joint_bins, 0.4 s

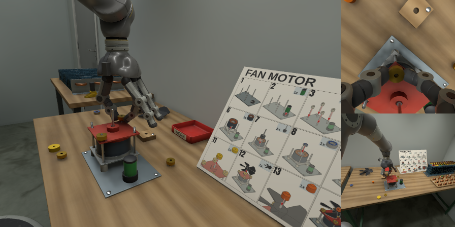R joints 54 28 17 96 -28 65 9, 493 -376 912, 2 -4 -100, 51 -86 4, 16, tips 0 -24 175, 30 103 173, 0 16 177, -30 105 171. Torso joints 658. Camera 223 -852 1111, 66 67 -33, 73 -69 5

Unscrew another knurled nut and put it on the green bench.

137 129 138 128 125 129 74 2 128 128 128 128 128 129 128 128 128 128 124 129 128
